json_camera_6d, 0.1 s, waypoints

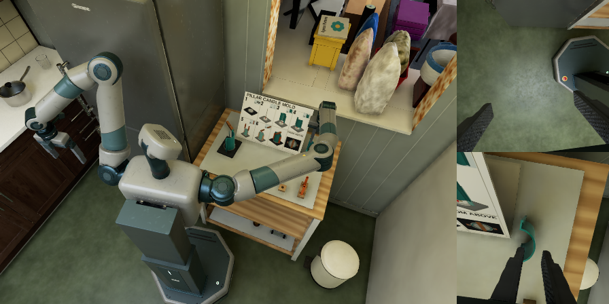R 495 -64 1605, 1 59 81, 92 30 -23, 28. L -714 26 1262, 2 58 81, 98 17 -14, 128. Base. Camera 1445, -2 -59 -81
{"right": {"position": [0.495, -0.064, 1.605], "rotation": [0.381, -0.750, 0.541, 0.925, 0.302, -0.233], "gripper": 0.028}, "left": {"position": [-0.714, 0.026, 1.262], "rotation": [0.219, -0.796, 0.565, 0.975, 0.167, -0.143], "gripper": 0.128}, "base": [0.000, 0.000, 0.000]}

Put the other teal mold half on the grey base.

{"right": {"position": [0.500, -0.059, 1.612], "rotation": [0.381, -0.753, 0.537, 0.924, 0.296, -0.241], "gripper": 0.028}, "left": {"position": [-0.715, 0.026, 1.262], "rotation": [0.219, -0.792, 0.571, 0.976, 0.166, -0.144], "gripper": 0.128}, "base": [0.000, 0.000, 0.000]}
